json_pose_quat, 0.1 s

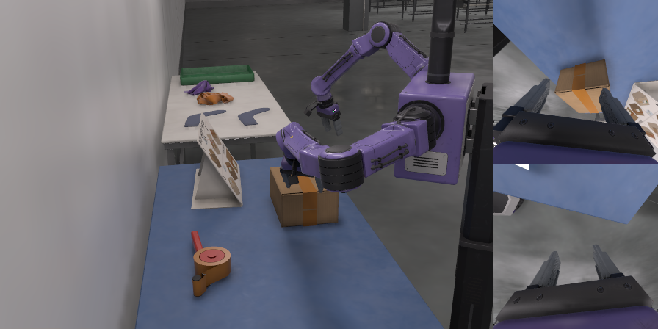R 498 -485 182, -18 -28 -94, 84 -55 0, 62. L 396 153 198, 0 -50 -87, 100 1 0, 94. Base. Camera -108 1552 822, 42 -84 -35, -90 -43 -4
{"right": {"position": [0.498, -0.485, 0.182], "rotation": [0.081, 0.866, 0.469, -0.150], "gripper": 0.062}, "left": {"position": [0.396, 0.153, 0.198], "rotation": [0.182, 0.681, 0.685, -0.182], "gripper": 0.094}, "base": [0.000, 0.000, 0.000]}

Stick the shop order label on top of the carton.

{"right": {"position": [0.493, -0.477, 0.179], "rotation": [0.040, 0.894, 0.428, -0.121], "gripper": 0.040}}
